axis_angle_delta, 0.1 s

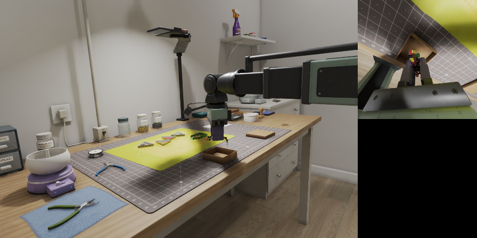R 603 -75 84, 0 0 -100, 72 -70 0, 15. Base. Camera 161 552 293, 70 -70 -18, -71 -70 -6

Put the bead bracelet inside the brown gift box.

position: -1.0 0.0 -0.1; rotation: -0.28 0.22 -0.94 1.0; gripper: 1.2
base: 0.0 0.0 0.0
